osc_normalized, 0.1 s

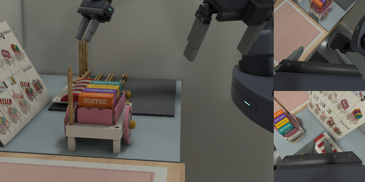R 617 -259 230, 40 41 -82, 73 -69 0, 30. L 356 404 315, 22 -41 -89, -88 -47 0, 110. Base. Camera 546 1111 444, -7 -96 -28, -100 7 2

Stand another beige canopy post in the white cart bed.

[-0.004, -0.150, -0.017, -0.001, -0.001, -0.095, 0.46, 0.000, 0.000, 0.000, 0.000, 0.000, 0.000, -1.00, 0.000, 0.000, 0.000]
